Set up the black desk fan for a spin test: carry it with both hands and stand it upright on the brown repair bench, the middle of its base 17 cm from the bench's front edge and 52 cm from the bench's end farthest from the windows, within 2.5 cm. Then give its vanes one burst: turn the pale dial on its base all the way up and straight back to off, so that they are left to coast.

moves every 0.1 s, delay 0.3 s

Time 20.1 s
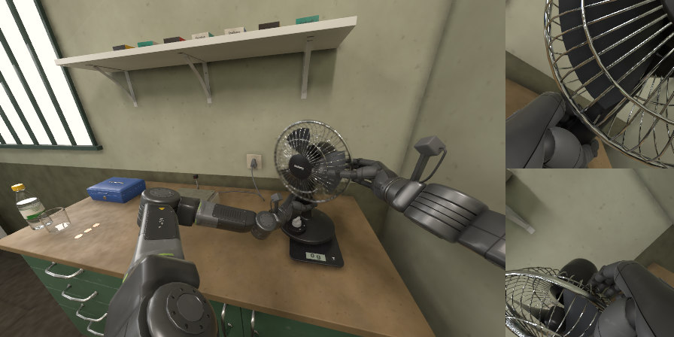C522 R556545359431512572572499569074t514503625i520592626m503592625r487592621l472589609e592549231 L550590382599516504502516401000t515457621i520438624m504446623r488440621l473431609e433564346

R460494490501492500500e491496509 L449495489501495500500
R459494490501492500500e490496510 L449495489e476466472
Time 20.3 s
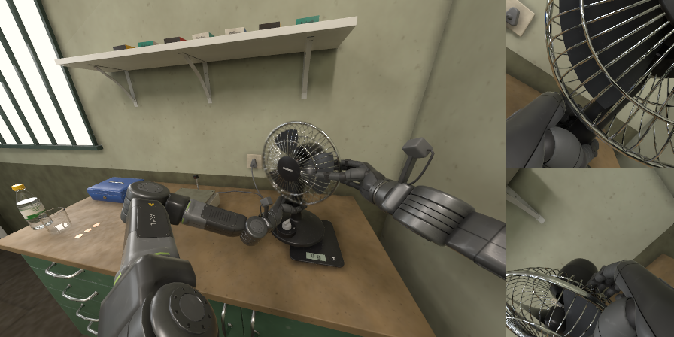C522 R547545357427512568568499573074t514503625i520591626m503592625r487592621l472589609e592550232 L540590380598516512510516402000t515456621i520439624m504446624r488441620l473431609e427558343

R459494490502492499500e489498511 L448495489e477468469
R459496490502492499500e489501511 L448497488501499500500e482469470
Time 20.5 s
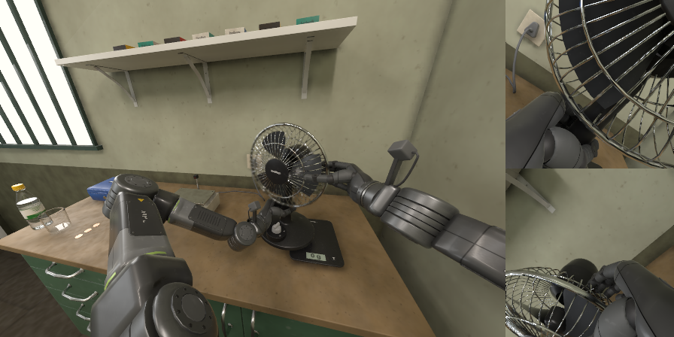C522 R538546355423512563563499578074t514503625i520592626m503592625r487592621l472589609e591550233 L529590378597516517514516402000t515457621i520439624m504446624r488441620l473431609e423551339

R459497490502492500500e487501513 L449498488t503479491r500502499
R460498491501493500500e487503512 L450500488
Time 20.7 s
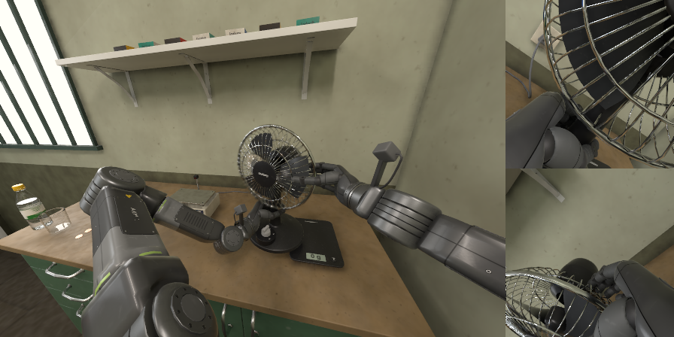C522 R530546354419512558558499581073t514503625i520592626m503592625r487592621l472589609e589550235 L519591376597516518515516402000t515457621i520439624m504446624r488441620l473431609e418544334

R463500491501494500500e486507514 L453502489m500504497l500503499
R466502491502494500500 L457504490l500503499
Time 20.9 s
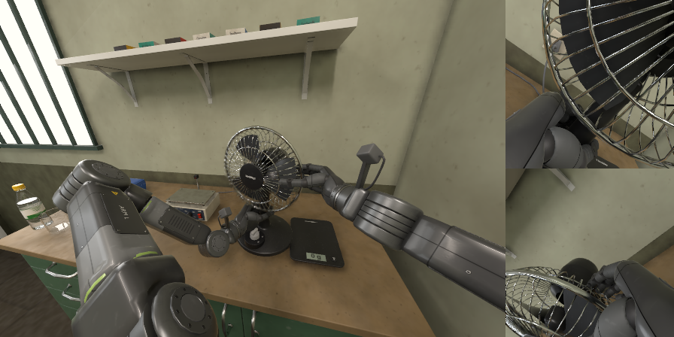C522 R521546353416512553553499585073t514503625i520592626m503592625r487591621l472589609e587550237 L509591374597516519516516403000t515456621i520439623m504446624r488441620l473431609e415538328

R472504492502496500500 L464506491l500503499
R478503493502497500500 L471506493i501509498m501501500l500503500
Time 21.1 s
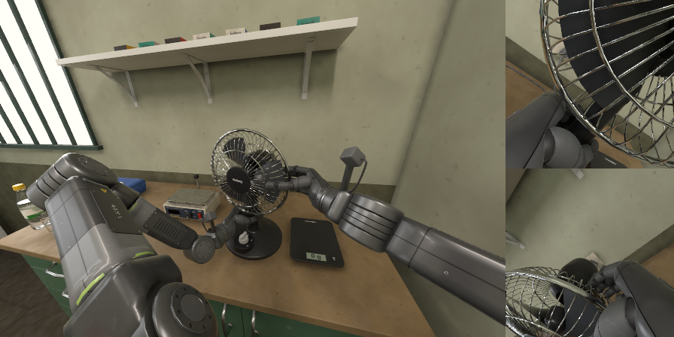C522 R512547351413512549549499587073t514503625i520592626m503592625r487591621l472589609e585551240 L500592371597516519516516403000t515456621i520439623m504447623r487442620l473432609e413533323

R485502494502498500500 L478504495t504480491
R490501495 L483503496
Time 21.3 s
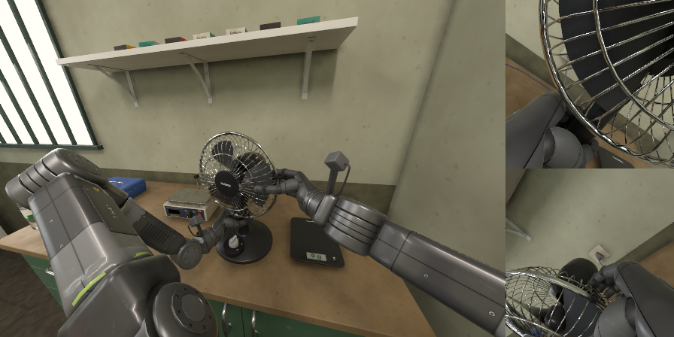C522 R507549350412512546546499589073t514503625i520592626m503592625r487591621l472589609e583553242 L493593370597516519516516403000t514457622i520440623m504448622r487442620l473432608e412530319

R496500496 L490502497m500502499l500504500
R500501496 L495503499i499509497r500500501
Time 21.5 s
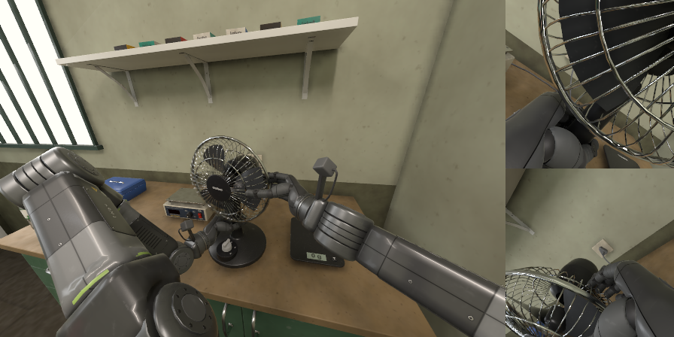C522 R500551349411511543544499590073t514503625i520592626m503592625r487592621l472589609e581556244 L487596368597516519516516403000t515456621i521440624m504448622r488442619l473432608e411529318

R503501497501500499500 L498503500
R504501498 L499503500l500504499
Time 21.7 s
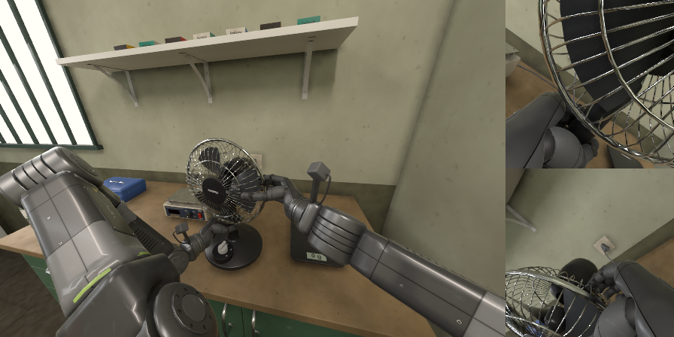C522 R498553349410511543543499590073t515503625i520592626m503592625r487591621l472589609e580558245 L484597368597516519516516403000t515456621i522440624m505448623r488443619l473433609e411528318

R504501498502500500500 L499503500i500508498r500501500
R503502497 L498503499
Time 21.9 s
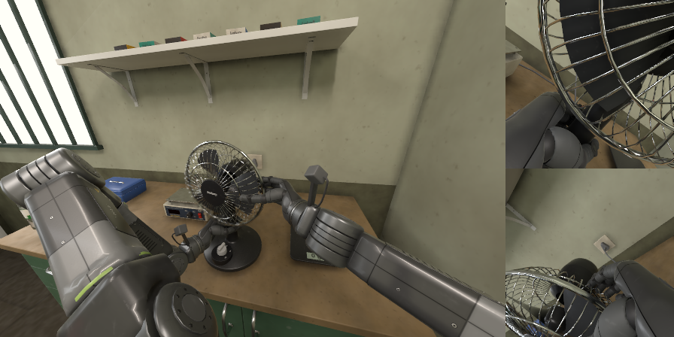C522 R497554349410511543543499590073t514503625i520592626m503592625r487591621l472589609e579560245 L483598368597516519516516403000t515456621i521440624m504448622r488442620l473433609e411529318

R503502497 L498503499r500502500
R504503498 L499505500t503481491
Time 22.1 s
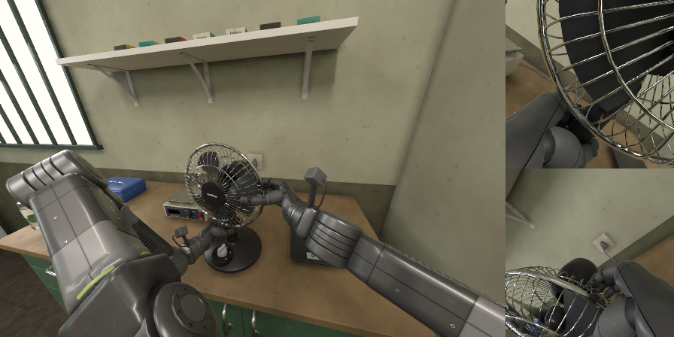C522 R497555349410512542542499591073t514503625i520592626m503592625r487591621l472589609e579560245 L484600368597516519516516403000t515456622i521440623m504448622r488442620l473433609e411530319

R506502500
Lt502482492r500502500
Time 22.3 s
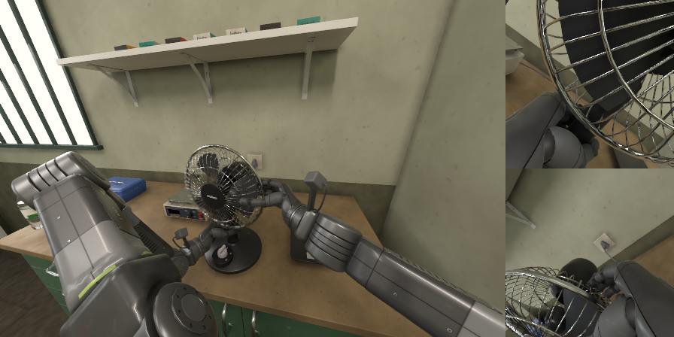C522 R497556349410511542542498591074t515503625i521591626m504592625r487591621l472589609e579562246 L483601368597515519516517403000t515456621i522440624m504448622r488443620l473433609e412531321

L499502502
R507501501 Lt500483493r501503499
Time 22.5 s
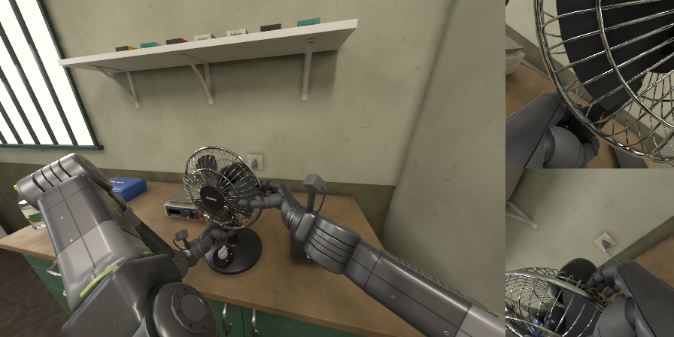C522 R496557349410511542542497591074t516503625i522591626m505592625r488591621l472589609e579564247 L484601368597515519516518403000t517455621i522440624m504449622r488444620l474433609e412532322

Lr500502499
Rt500519500i499490501m500495500r500497500 Lt500491497i499504499r500501500l499502500
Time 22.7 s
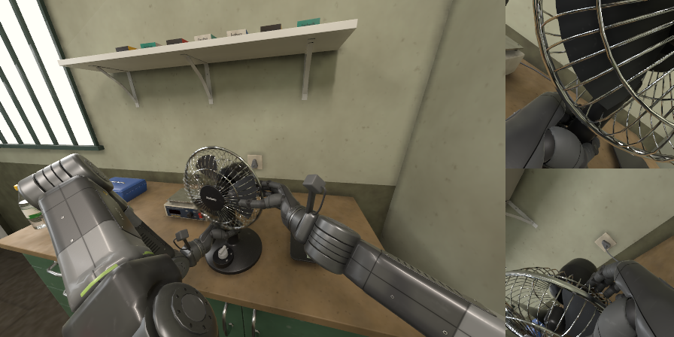C522 R496557349410511542541497591074t516503625i522591626m505592625r488591621l472589609e579564247 L484602368597515519516518403000t517455621i522440624m504449622r487444621l474433609e412533323

Rt499500500i499500500m499500500r500500501 Lt500499500i500499500m500499500r500499500l500499500
Rt500499500i500501500m500501500r500501500l500501500 Lt500500499r500498500
Rt499499500i500502500m500502500r500502500 Lt500501499i500499500m500498500r500498500l500498500
R503499499t500499500i500502500m500503500r500503499l500502500 Lt499501499i500498500m500497500r500497500l500498500
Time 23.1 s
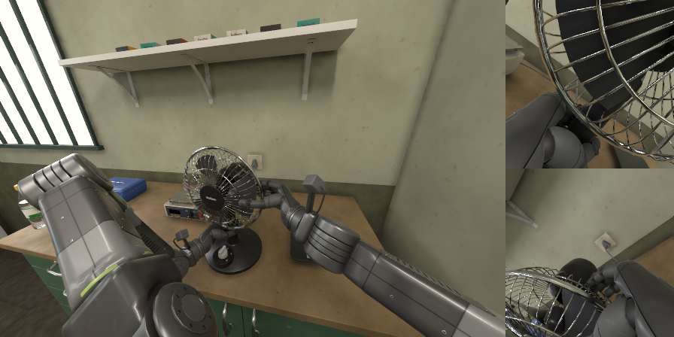C522 R496557349410511542542497591075t517502625i522592626m505592625r488591621l472589609e579564247 L483602368597515519516518403000t518456622i522440624m505449622r488445621l474433609e412533323

Rt500499500i500503500m500503500r500503500l500503499 L500499500t499502500i500497500m500497500r500497500l500497500
Rt499492500i500505501m500508500r500509500l500509496 Lt498513502i500490501m500487502r500489500l500494500
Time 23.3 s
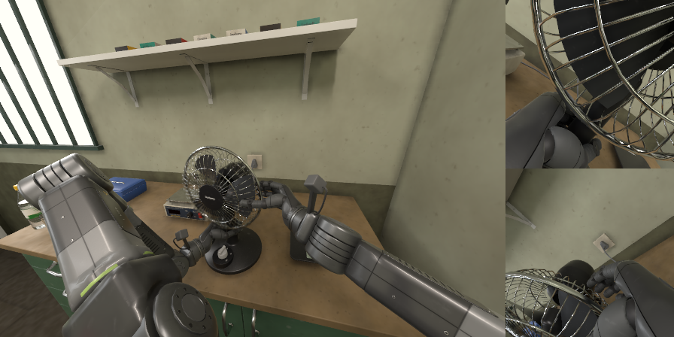C522 R497557349410511542542497591077t517500625i522592626m505592625r488592622l472590609e579564246 L483602368597516519516517403000t518458622i522439624m504448622r488444621l474432609e412533322

Rt499489498i500509499m500510500r500510500l500513494 Lt497524502i500484501m500482502r500484501l500490501
Rt499492499 Lt498525502i499484501m500485502r500487501l499487500
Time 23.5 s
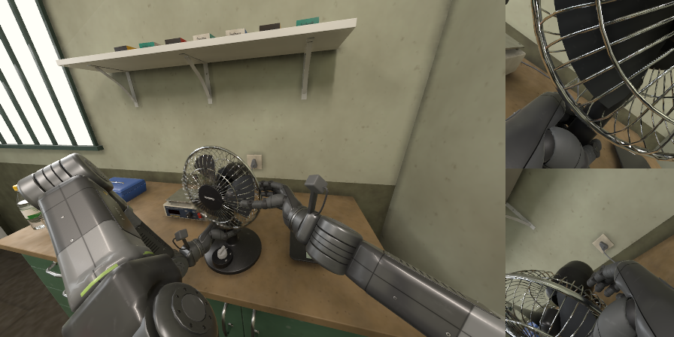C522 R498557349410511543543498590080t516499624i522594626m505594625r488594621l472590609e579564246 L483602368597516519516517403002t518459621i522438624m504446622r488442621l474430609e412532322

Rt500497500i499504499 Lt499515501i499491501m500487502r500489501l499492500
Rr500501500 Lt500505500i499498500l499498500
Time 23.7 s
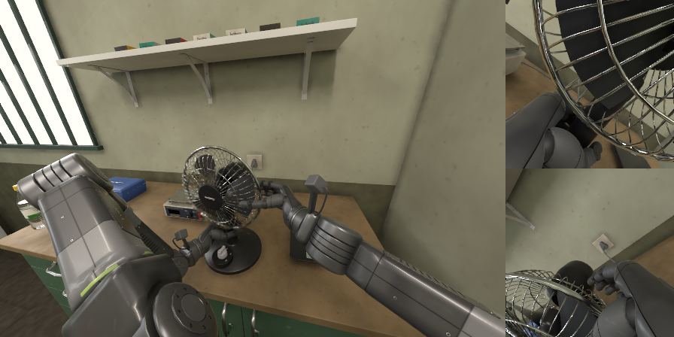C522 R498557349410511543543498590089t516494624i522598626m505599626r487599622l472595607e579564246 L483602368597516519516517403015t517466623i522432624m504439623r488436621l473427609e412532322

Rm499500500 Li500502500m500495501r500496500l500502500
hold
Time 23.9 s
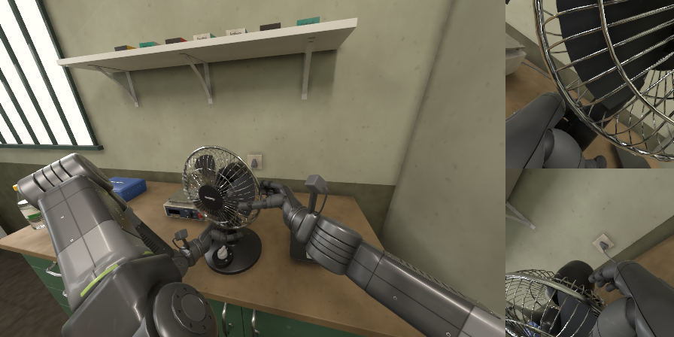C522 R498557349410511543543498590096t515489623i522603625m505604626r487604621l472602603e579564246 L483602368597516519516517403043t515483624i521421625m504429624r488427622l473418609e412532322

Lt500500501
R506499497t499500500 L496499498t500502501i500498500m500497500r500498500l500498500
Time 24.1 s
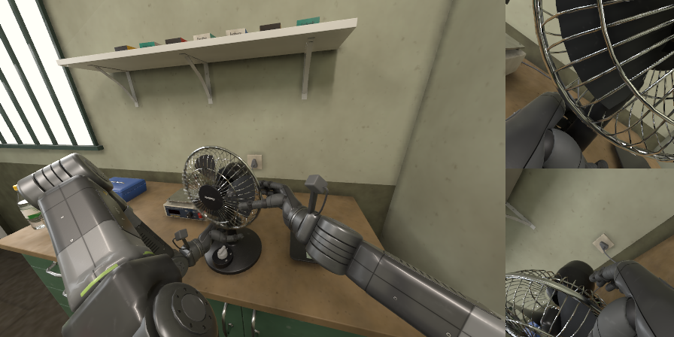C522 R498557349410511543543498590096t516489623i521604625m504604625r487605621l472603603e579564246 L483602368597516519516517403048t515485624i521421625m504423625r488422622l472418609e412532322

R515497493 L487498496
R526496488 L477497495r500498500
R533495484 L470497493
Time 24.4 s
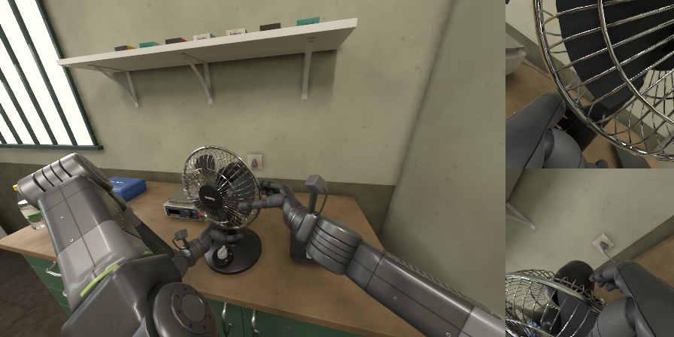C522 R498557349410511543543498590096t516489623i521604625m504604625r487605621l472603603e579564246 L483602368597516519516517403048t515485624i521422625m504422625r488421622l473419609e412532322

R537495482 L464497492
R537495482 L460497492
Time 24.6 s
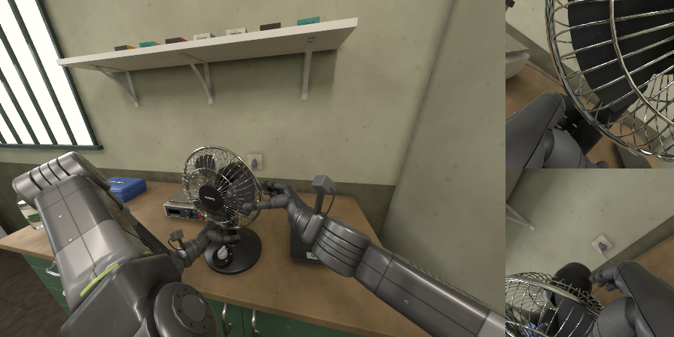C522 R501557347410511543543498590096t515489623i521604625m504604625r487605621l472603603e581564244 L479602367597516519516517403051t515486625i521420625m504420625r488420622l472417609e412531321

R534495484 L460497492
R529496487 L462497492
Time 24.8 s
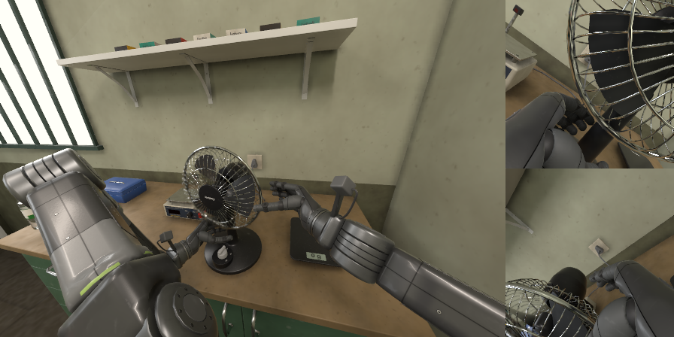C522 R508556344410511543543498590096t515489623i521604625m504604625r487605621l472603603e586562240 L472601366597516519516517403052t515486625i521420625m504420625r488419622l472417609e411529319

R520497491 L466497493
R510498495 L472497494
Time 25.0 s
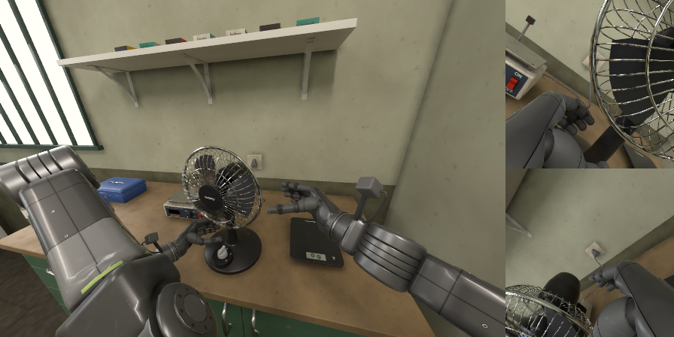C522 R516555340410511543543497590096t515489623i521604625m504604625r487605621l472603603e592560235 L463601365597516519516517403052t515486625i521420625m504420625r488419622l472417609e411527318

L482498496
L492499498
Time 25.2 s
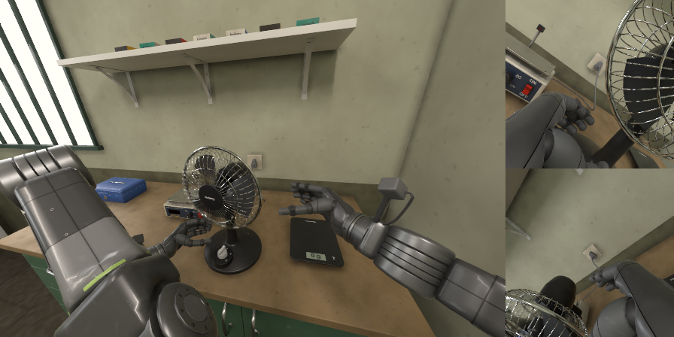C522 R521554338410511543543498590096t515489623i521604625m504604625r487605621l472603603e595558230 L455601363597516519516517403052t515486625i521420625m504420625r488419622l472417609e411526317

hold
hold
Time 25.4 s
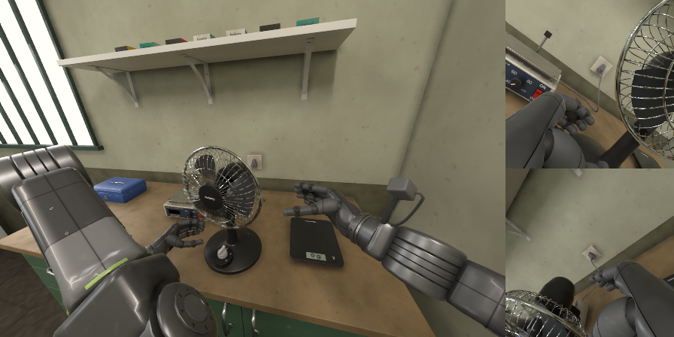C522 R522554337410511543543498590096t515489623i521604625m504604625r487605621l472603603e596556229 L449600362597516519516517403052t515486625i521420625m504420625r488419622l472417609e411525316

hold
hold
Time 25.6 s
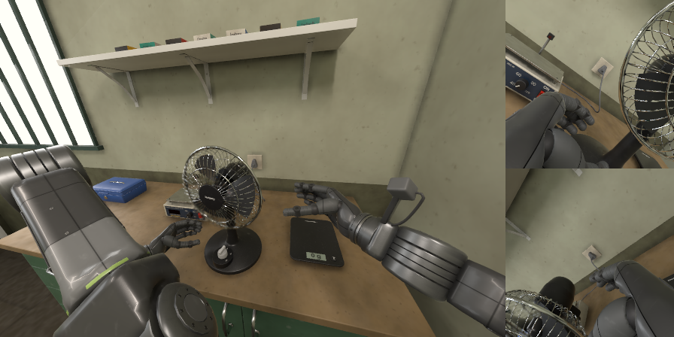C522 R522554337410511543543498590096t515489623i521604625m504604625r487605621l472603603e597556228 L448600362597516519516517403052t515486625i521420625m504420625r488419622l472417609e411525315

hold
R503500501 L503499500
L503499501
hold
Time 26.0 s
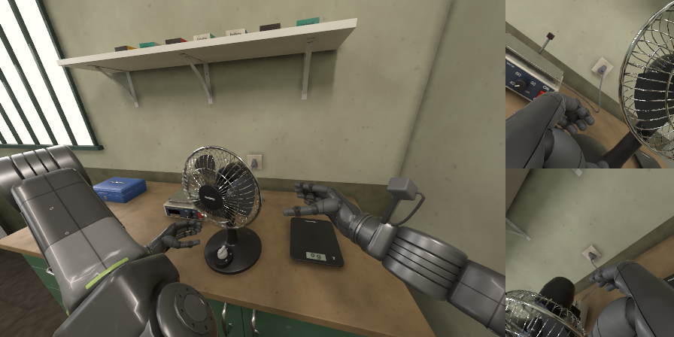C522 R522554337410511543543498590096t515489623i521604625m504604625r487605621l472603603e597556228 L448600362597516519516517403052t515486625i521420625m504420625r488419622l472417609e410525316

hold
hold
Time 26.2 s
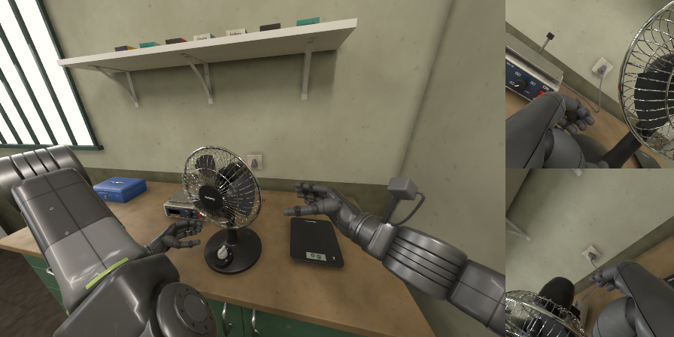C522 R523554338410511543543498590096t515489623i521604625m504604625r487605621l472603603e597556229 L449600362597516519516517403052t515486625i521420625m504420625r488419622l472417609e411526316

L501499499t503499500i500497500
Lt526488499i501484499m500490502r500496500
Lt548463488i503465493m499470501r499484501l497493498
Lt550442471i505450479m500449492r497458492l493481493
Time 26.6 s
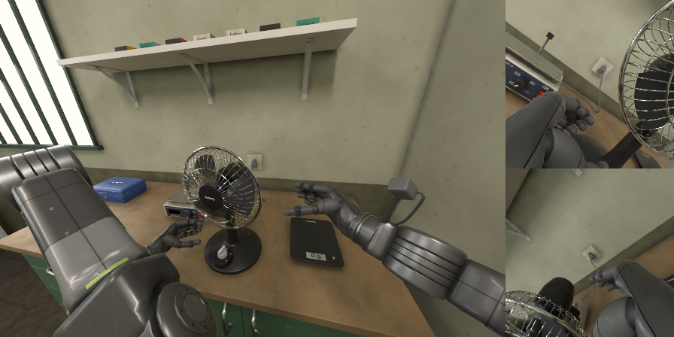C522 R523554338410511543543498590096t515489623i521604625m504604625r487605621l472603603e597556228 L449600362597516519516517403052t515486625i521420625m504420625r488419622l472417609e411526316

Lt524431457i504456474m500445480r496452484l491473487
Lt490441459i503474481r496462482l491470481
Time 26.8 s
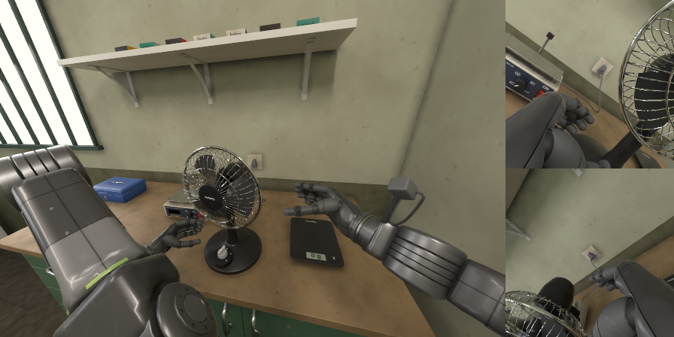C522 R523554338410511543543498590096t515489623i521604625m504604625r487605621l472603603e597556229 L449600362597516519516517403053t523484625i521415625m504417626r488418622l472417609e411526316

Lt482466476i501488489r498481487l495483487
Lt492491493i499500500m500492493r499491492l498492492
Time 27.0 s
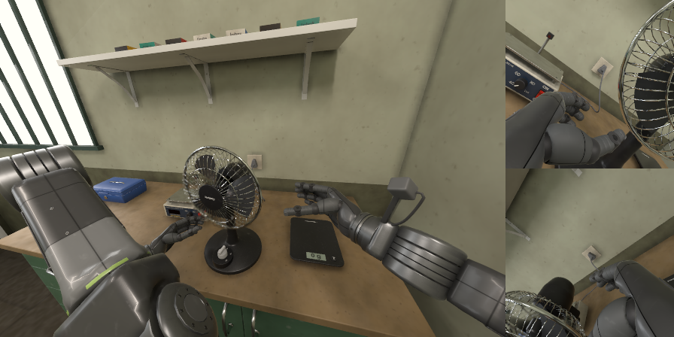C522 R523554338410511543543498590096t515489623i521604625m504604625r487605621l472603603e597556229 L449600362597516519516517403053t564454614i524384618m504389627r487400622l469409607e411526316

Lt499506505i494520517m500514509r500501501l499497496
Lt495521513i490552529m499564517r502541518l501513509
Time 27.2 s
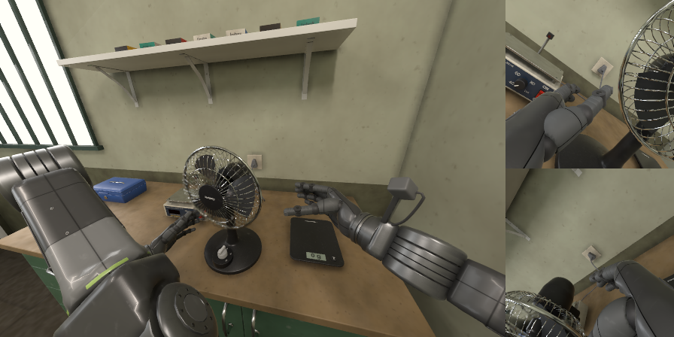C522 R523554338410511543543498590096t515489623i521604625m504604625r487605621l472603603e596556229 L449600362597516519516517403042t574419590i526363604m504361615r484373612l464394600e411526316

Lt483533512i492580523m501599489r505586502l509557512
Lt471542502i497572508m502582459r506589465l516578486
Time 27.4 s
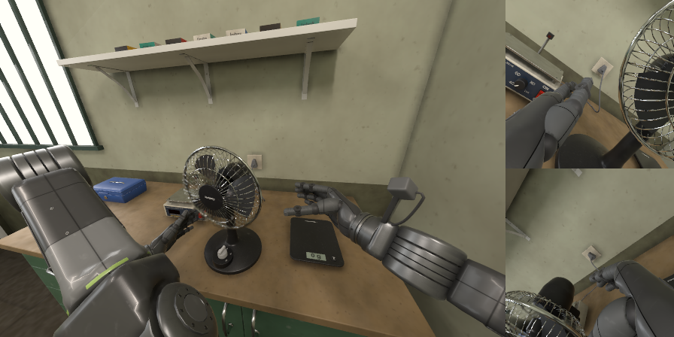C522 R523554338410511543543498590096t515489623i521604625m504604625r487605621l472603603e597556229 L449600362597516519516517403029t559398575i526358598m504351607r483361603l461382590e411526316

Lt472537493i501543498m502539456r505553449l513560460
Lt481524493i501516497r502515463l510522463
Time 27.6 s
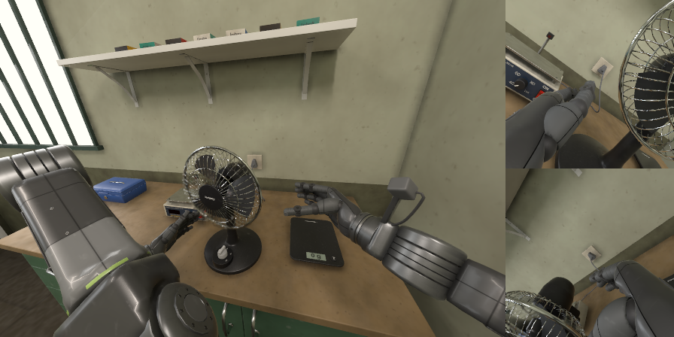C522 R523554338410511543543498590096t515489623i521604625m504604625r487605621l472603603e597556229 L449600362597516519516517403014t557406583i520379616m504375621r483371611l461383591e411526316

Lt490512497l503503484
Lt497503499i501505499m501501494r500501495l501500495
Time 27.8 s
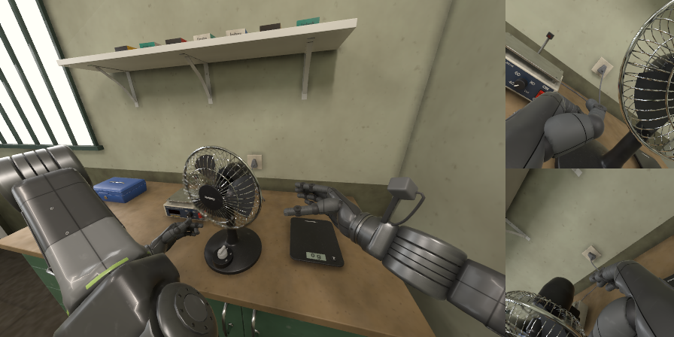C522 R523554338410511543543498590096t515489623i521604625m504604625r487605621l472603603e597556229 L449600362597516518516517403000t542430588i516435628m505448601r488445604l467438600e411526316

L502499498501500501500t498502499i500503499l500500496
L503500495503501503500
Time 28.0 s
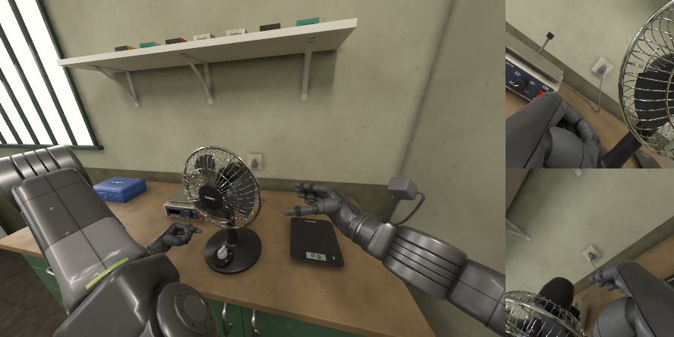C522 R523554338410511543543498590096t515489623i521604625m504604625r487605621l472603603e597556229 L449600362597516519516517403000t526451583i517448626m506456580r490459571l477461565e411526316

L505500492505502506500t498501499l500500499
L506500489507503508500
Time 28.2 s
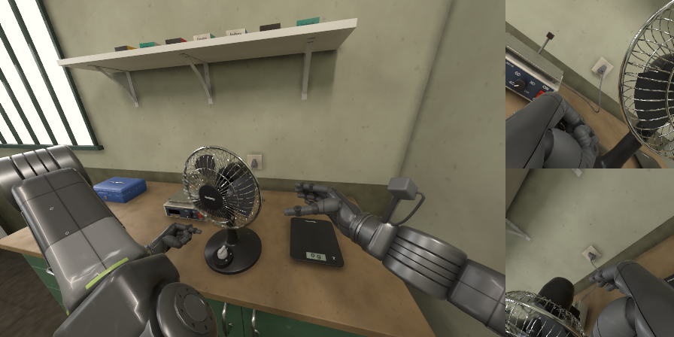C522 R523554338410511543543498590096t515489623i521604625m504604625r487605621l472603603e597556229 L449600362597516519516517403000t523455582i517451625m506456578r490460567l477461562e411526316

L507499486509503510500
L508499483511503512500
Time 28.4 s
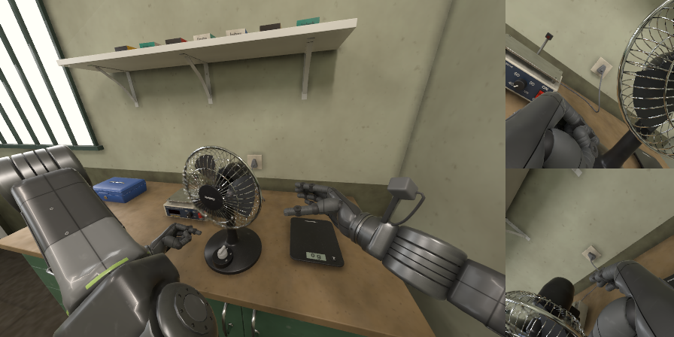C522 R523554338410511543543498590096t515489623i521604625m504604625r487605621l472603603e597556228 L449601361597517518515519403000t522455581i517452624m507457574r490460566l477461560e410526315

L509498482512504513500
L509498482512504514500
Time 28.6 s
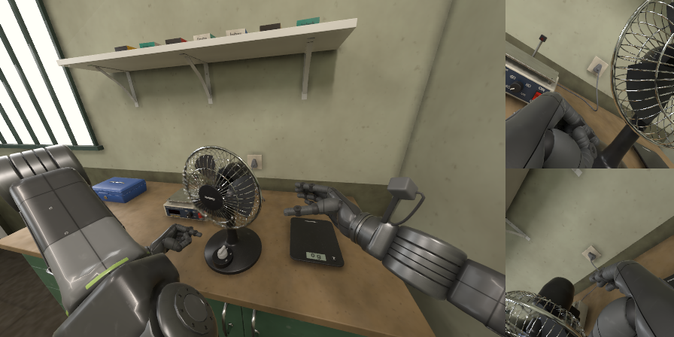C522 R523554338410511543543498590096t515489623i521604625m504604625r487605621l472603603e597556228 L450601359596521517512524404000t521456581i517452624m507457574r490460566l477461560e411525315

L509498482513503514500
L508498482514503513500
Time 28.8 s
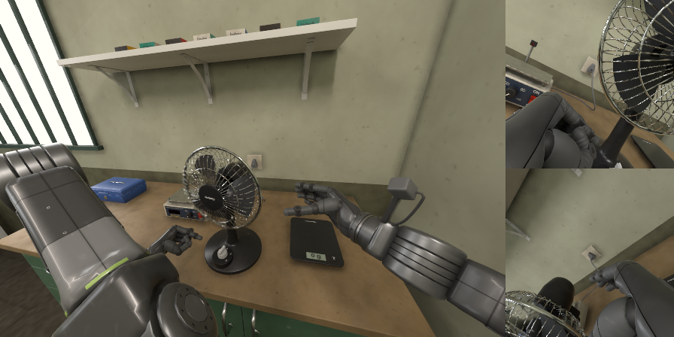C522 R523554338410511543543498590096t515489623i521604625m504604625r487605621l472603603e597556228 L451601356594528518508532406000t521456581i517452624m507457574r490460566l477461560e411524314

L509499481514504512500
L509499482514504512500
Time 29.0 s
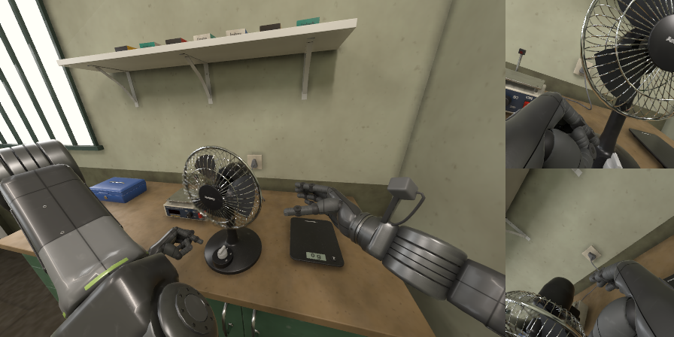C522 R523554338410511543543498590096t515489623i521604625m504604625r487605621l472603603e597556229 L453601352592536518502541409000t521456581i517452624m507457574r490460566l477461560e411522313

L509499483514503512500e503497502
L509499483515503511500e504498506
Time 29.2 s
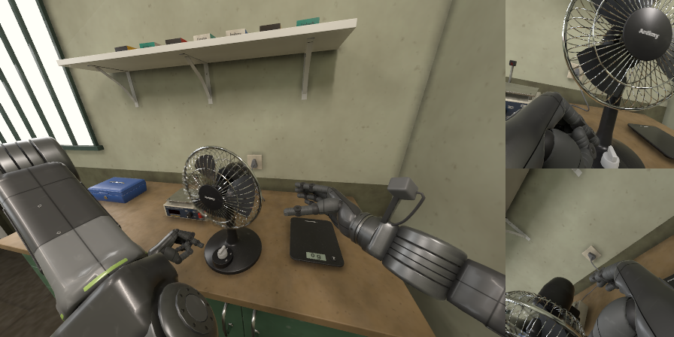C522 R523554338410511543543498590096t515489623i521604625m504604625r487605621l472603603e596556229 L454601349588543520496550413000t521456581i517452624m507457574r490460566l477461560e411521311

L510500483515504511500e501501504
L510501485515505510500
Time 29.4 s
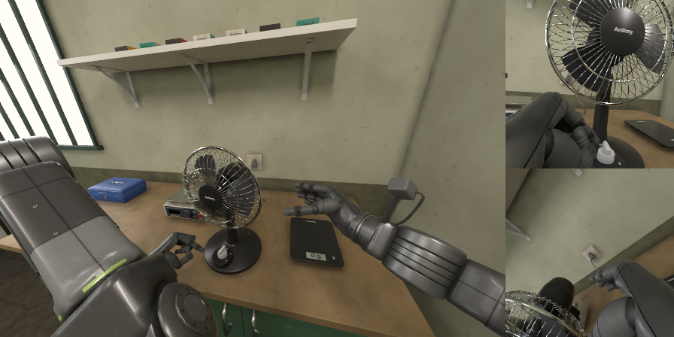C522 R523554338410511543543498590096t515489623i521604625m504604625r487605621l472603603e596556229 L456602345585548523489558419000t521456581i517452624m507457574r490460566l477461560e410520309

L510503488515505509500
L510505493515505508500
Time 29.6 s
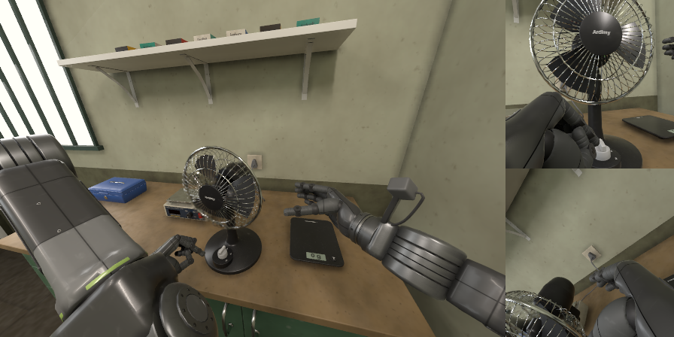C522 R523554338410511543543497590096t515489623i521604625m504604625r487605621l472603603e597556229 L457602342581552526482565426000t521456581i517452624m507457574r490460566l477461560e411519311

L512507500512505507500
L516507510507503504500
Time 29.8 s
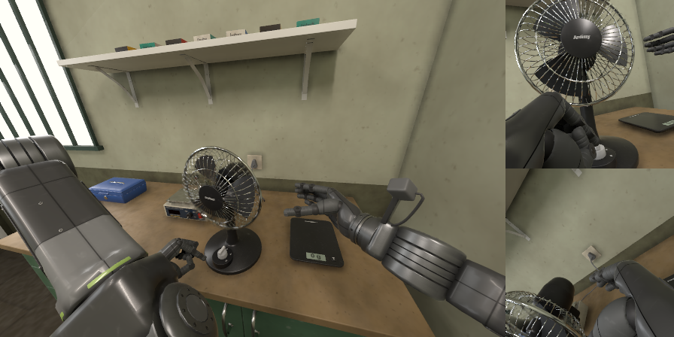C522 R523554338410511543543498590096t515489623i521604625m504604625r487605621l472603603e596556229 L459603339578555530475571434000t521456581i517452624m507457574r490460566l477461560e411520310

L517506516
L515504515
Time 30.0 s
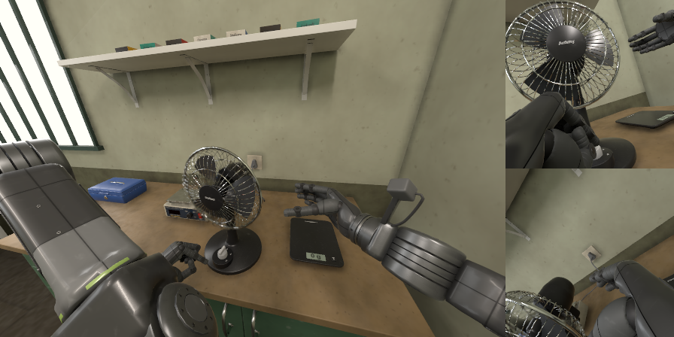C522 R523555338410511543543497590096t515489623i521604625m504604625r487605621l472603603e597556229 L461604337576556533469576443000t521456581i517452624m507457574r490460566l477461560e410521310

L511502510
L506500504
